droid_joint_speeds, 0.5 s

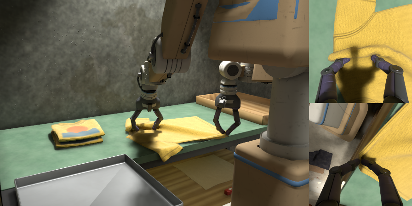R joints 12 -7 -14 81 -47 -95 34, 333 -125 822, 0 0 -100, 89 46 0, 1, tips 0 -8 144, 0 9 145. L joints 35 -11 -15 42 1 -58 90, 527 113 818, 32 -10 -94, -30 -95 0, 52, tips 0 35 146, 0 -34 147. Torso joints 631. Base. Camera -389 614 1175, 84 -49 -24, -51 -86 1

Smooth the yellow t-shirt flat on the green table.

[-0.06, 0.03, -0.12, 0.08, 0.51, 0.00, -0.40, 0.60, 0.000, -0.030, 0.003, 0.000, 0.035, 0.006, -0.10, 0.02, -0.02, 0.22, 0.01, -0.12, -0.01, 0.96, 0.000, -0.035, -0.005, 0.000, 0.039, -0.006, 0.000, 0.000, 0.000, 0.000]
